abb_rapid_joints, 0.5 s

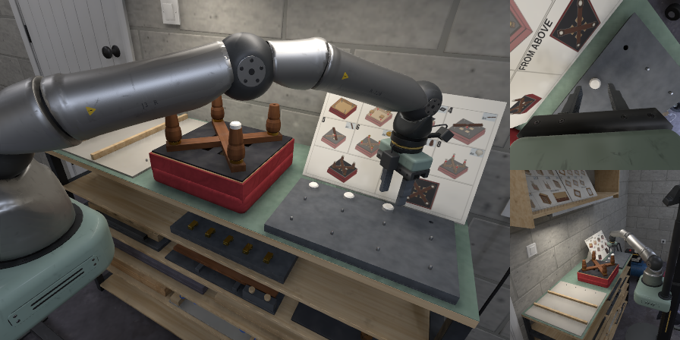R joints 43 71 -4 36 4 70 -1, 563 -514 70, 3 -2 -100, -70 -71 0, 48. Torso joints 510. Base. Camera -91 -503 457, 75 42 -51, 50 -87 2
MoveAbsJ [43.2,71.4,-4.3,36.4,4.4,70.4,-1.4], vmax, fine, tool0;
g_MoveTo 48.0;
Set_torso [510.5];
Set_base [0.0,0.0,0.0];

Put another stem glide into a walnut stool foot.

MoveAbsJ [43.2,74.0,-4.2,36.4,4.5,67.8,-1.3], vmax, fine, tool0;
